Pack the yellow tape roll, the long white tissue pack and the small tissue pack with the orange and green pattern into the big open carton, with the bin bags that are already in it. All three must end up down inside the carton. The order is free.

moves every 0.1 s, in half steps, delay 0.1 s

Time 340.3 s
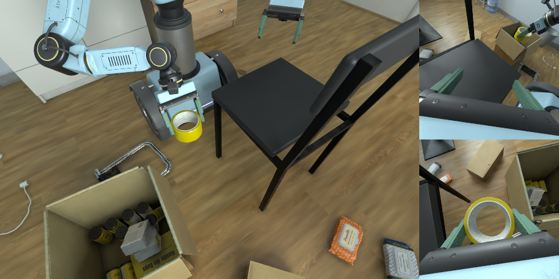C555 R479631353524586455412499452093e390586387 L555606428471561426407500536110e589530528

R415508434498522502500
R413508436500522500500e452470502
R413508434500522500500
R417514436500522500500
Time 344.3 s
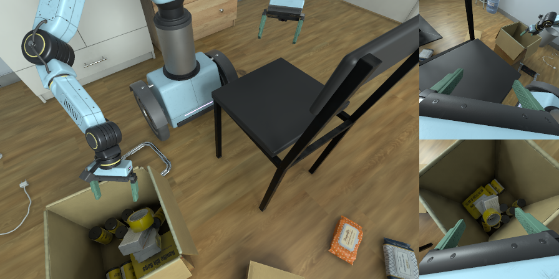C555 R421661309494587452400496505110e381584389 L555606428471561426407500536110e589530528

R526424550492486497500
R530426558490482495500
R533428562490482495500
R533428562490482497500
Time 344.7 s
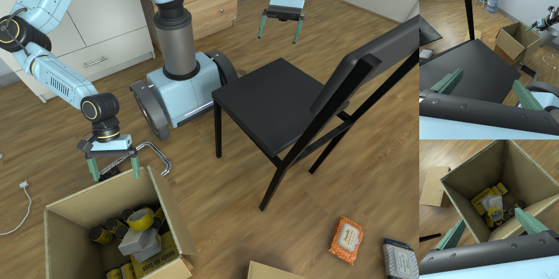C555 R425646317500585447400498497110e368575391 L555606428471561426407500536110e589530528

R533428562490482497500
R530436558492484497500
R528444548492486497500
R523458536494490496500
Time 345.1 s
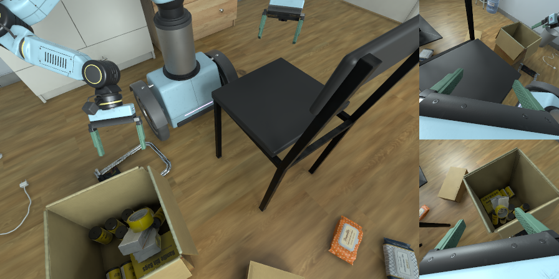C555 R433628332510579440402500482110e360568393 L555606428471561426407500536110e589530528

R516468527496492498500
R509482515
R502492506
hold
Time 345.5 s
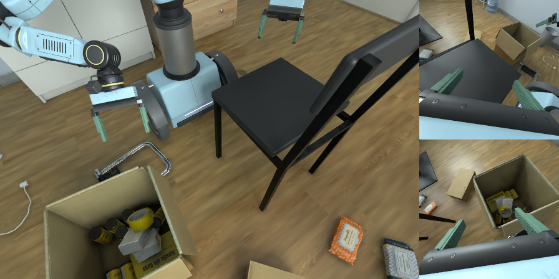C555 R437621339515577438403500476110e358565394 L555606428471561426407500536110e589530528

hold
hold
hold
hold
hold
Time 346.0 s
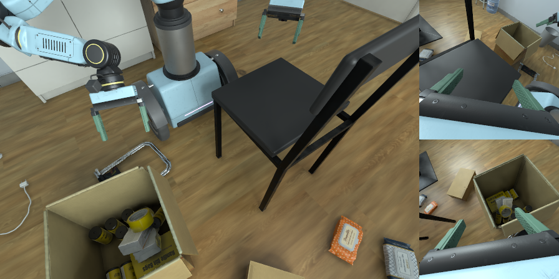C555 R437621339515577438403500476110e358565394 L555606428471561426407500536110e589530528

hold
hold
hold
hold
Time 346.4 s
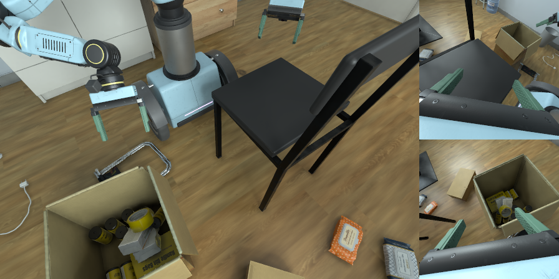C555 R437621339515577438403500476110e358565394 L555606428471561426407500536110e589530528

hold
hold
hold
hold
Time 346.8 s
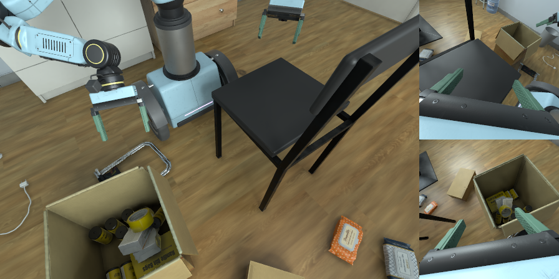C555 R437621339515577438403500476110e358565394 L555606428471561426407500536110e589530528

hold
hold
hold
hold
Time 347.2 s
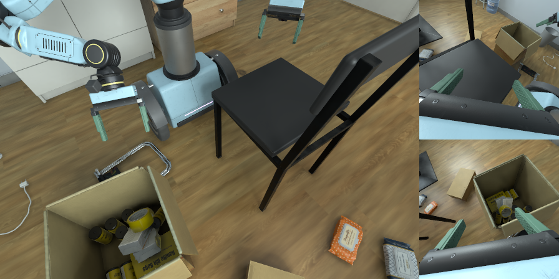C555 R437621339515577438403500476110e358565394 L555606428471561426407500536110e589530528

done
